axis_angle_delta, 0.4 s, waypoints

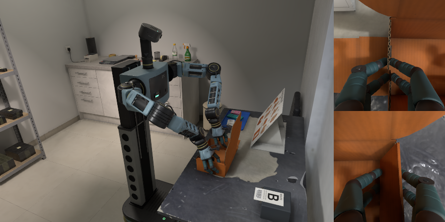R 501 -122 28, 50 -3 -87, -1 -100 3, 26, tips 19 -21 131, 19 21 130, -19 21 130, -19 -27 130. L 476 97 38, 32 1 -95, 3 -100 0, 0, tips 18 5 129, 19 -9 129, -19 -6 128, -19 8 129. Base. Camera 829 -1134 856, -47 78 -41, 87 48 -7

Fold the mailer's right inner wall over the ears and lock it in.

right position: 0.0 -0.2 -0.1; rotation: -0.78 -0.51 0.37 0.1; gripper: 0.5; thumb: 0.0 0.7 -0.2; index: 0.0 -1.1 -0.3; middle: 0.0 -1.0 -0.3; ring: 0.0 1.1 -0.2
left position: 0.0 0.0 -0.1; rotation: -0.32 0.94 -0.13 0.1; thumb: 0.0 -1.2 -0.7; index: 0.0 1.2 -0.5; middle: 0.0 1.3 -0.6; ring: 0.0 -1.6 -0.8
base: 0.0 0.0 0.0
